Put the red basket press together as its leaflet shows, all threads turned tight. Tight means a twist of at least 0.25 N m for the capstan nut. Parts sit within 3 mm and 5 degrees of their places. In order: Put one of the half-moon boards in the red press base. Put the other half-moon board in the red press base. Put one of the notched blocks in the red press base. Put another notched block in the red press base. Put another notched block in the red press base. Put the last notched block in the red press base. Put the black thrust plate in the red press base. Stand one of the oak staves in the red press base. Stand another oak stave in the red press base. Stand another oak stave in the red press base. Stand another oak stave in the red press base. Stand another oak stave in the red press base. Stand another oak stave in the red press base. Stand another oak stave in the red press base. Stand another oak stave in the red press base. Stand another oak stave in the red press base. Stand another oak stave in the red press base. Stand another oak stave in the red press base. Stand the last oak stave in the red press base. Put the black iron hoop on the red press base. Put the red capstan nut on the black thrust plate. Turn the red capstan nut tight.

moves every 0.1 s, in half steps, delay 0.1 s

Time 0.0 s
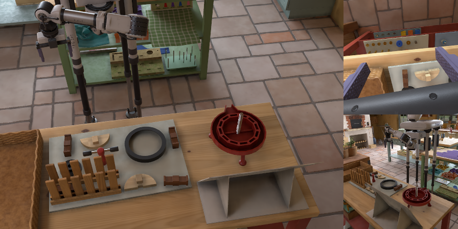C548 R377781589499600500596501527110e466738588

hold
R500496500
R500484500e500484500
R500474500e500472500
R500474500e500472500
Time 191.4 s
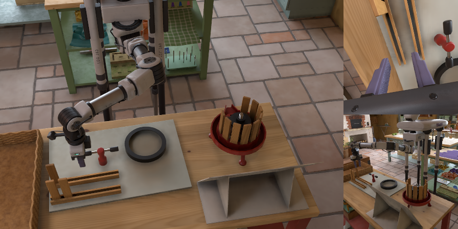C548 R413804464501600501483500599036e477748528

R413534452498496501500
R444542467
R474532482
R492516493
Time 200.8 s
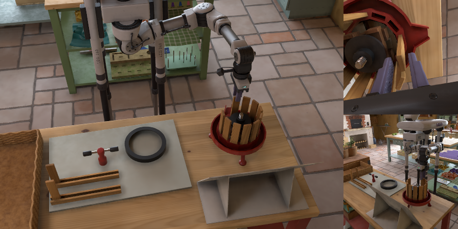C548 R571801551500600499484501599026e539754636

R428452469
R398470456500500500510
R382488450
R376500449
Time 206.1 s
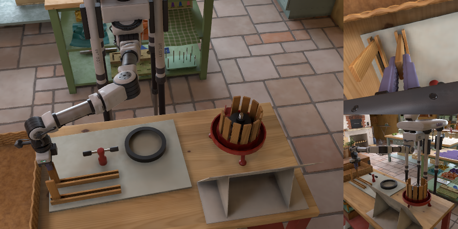C548 R384817473499600500480500598009e461755524

R551398522500496500500
R579418534502494499500
R601444543502492499500
R614466548502490499500
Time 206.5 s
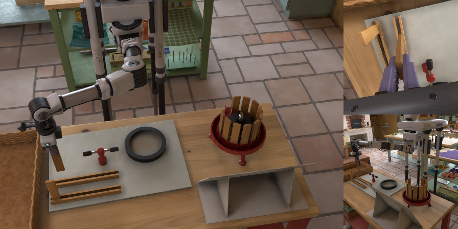C548 R397798478500600499476501597009e476744529

R619484551503490500500
R622494552503490500500
R622500552502490499500
R622500552502490499500
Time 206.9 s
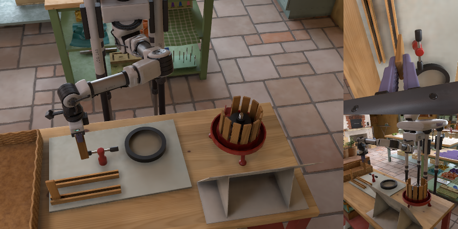C548 R422794488499600499470501595009e501741541

R621500553503490500500
R621500553503490500500
R622502552502490499500
R622502552502490499500
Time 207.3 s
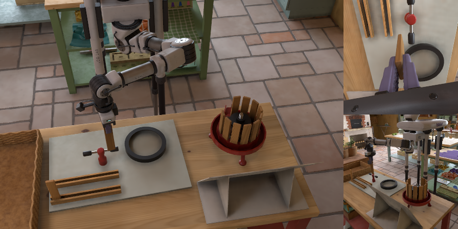C548 R447794499499600499463500593009e520741559

R622500552500490500500
R621500550500490500500
R621498550502490499500
R621498550503490500500
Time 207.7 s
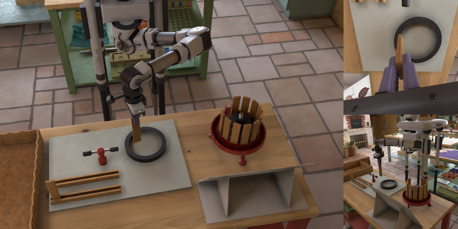C548 R473794509499600499456501590009e534744581

R621500550503490500500
R619500551500490500500
R619498551499490498500
R619498551502490499500
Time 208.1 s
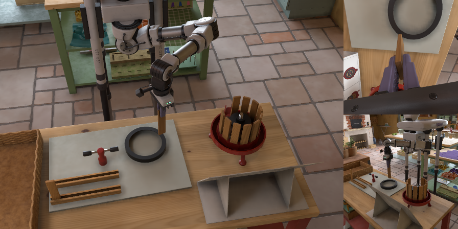C548 R498793520499600499450500586009e541748603

R621498550502490499500
R621498550502490499500
R620498549500490500500
R618500550500490500500e488486568
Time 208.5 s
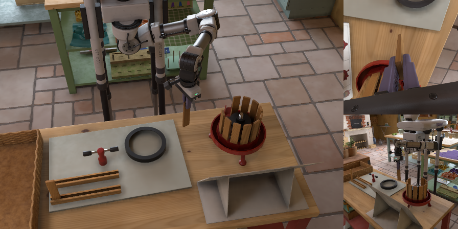C548 R524793531499600500444500583009e542752620

R621502550502490499500e484476563
R619502551500490497500
R614510548499492498500
R602522542
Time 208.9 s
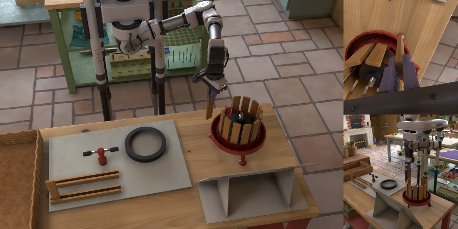C548 R549794541499600500438500578009e539751631

R574532530502498499500
R542534517
R518522507
hold
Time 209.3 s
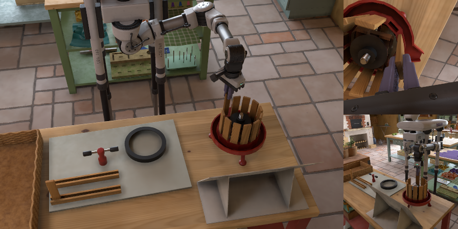C548 R563800547499600500437499577009e540754634

R500500500
hold
hold
R499504498
R500510500497500500500
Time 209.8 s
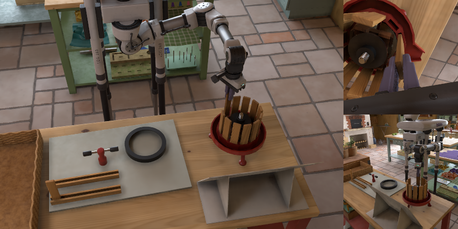C548 R563800547500600500437500577009e540754634

R500512500
R500512500
R499512498
R497512500
